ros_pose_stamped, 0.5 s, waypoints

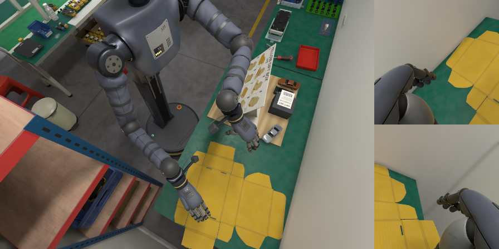R 619 -382 981, 33 -7 -94, 91 -24 34, 96, tips 15 -12 123, 21 106 124, 4 106 125, -13 107 122, -28 104 102. L 603 -92 1106, 0 0 -100, -100 0 0, 96, tips 15 12 123, 21 -106 124, 4 -106 125, -13 -107 122, -28 -104 102. Base. Camera 618 -385 1815, -30 28 -91, 77 63 -6
right_pose: {position: {x: 0.6186, y: -0.3817, z: 0.9815}, orientation: {x: 0.780, y: 0.602, z: 0.109, w: 0.131}}
right_gripper: {position: 0.0960}
right_thumb: {thumb_x: 0.0150, thumb_y: -0.0121, thumb_z: 0.1231}
right_index: {index_x: 0.0211, index_y: 0.1057, index_z: 0.1242}
right_middle: {middle_x: 0.0040, middle_y: 0.1063, middle_z: 0.1253}
right_ring: {ring_x: -0.0125, ring_y: 0.1067, ring_z: 0.1216}
right_little: {little_x: -0.0281, little_y: 0.1044, little_z: 0.1022}
left_pose: {position: {x: 0.6028, y: -0.0925, z: 1.1056}, orientation: {x: 0.708, y: -0.707, z: 0.001, w: 0.001}}
left_gripper: {position: 0.0960}
left_thumb: {thumb_x: 0.0150, thumb_y: 0.0120, thumb_z: 0.1231}
left_index: {index_x: 0.0211, index_y: -0.1056, index_z: 0.1242}
left_middle: {middle_x: 0.0040, middle_y: -0.1062, middle_z: 0.1253}
left_ring: {ring_x: -0.0126, ring_y: -0.1069, ring_z: 0.1215}
left_little: {little_x: -0.0282, little_y: -0.1044, little_z: 0.1022}
base: {forward: 0.0000, left: 0.0000, turn_left: 0.000}

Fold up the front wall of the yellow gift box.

right_pose: {position: {x: 0.6194, y: -0.3840, z: 0.9794}, orientation: {x: 0.780, y: 0.602, z: 0.110, w: 0.130}}
left_pose: {position: {x: 0.6034, y: -0.0956, z: 1.1048}, orientation: {x: 0.707, y: -0.707, z: 0.000, w: 0.000}}
base: {forward: 0.0006, left: -0.0001, turn_left: -0.088}
